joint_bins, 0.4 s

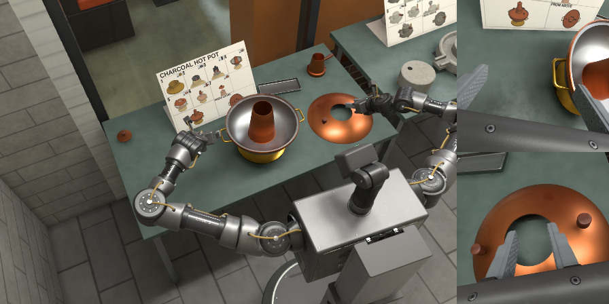R joints 85 62 -95 109 -36 -26 -66, 637 -349 115, 72 20 -66, 19 -98 -9, 38. L joints 110 62 -100 115 -56 -10 -47, 601 331 239, 63 -27 -73, -21 -96 17, 110. Torso joints 620. Base. Camera -397 496 1623, 54 -14 -83, -31 -95 -4

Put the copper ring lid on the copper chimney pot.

107 142 123 100 180 151 71 87 133 137 128 152 126 89 121 254 128 128 128 128
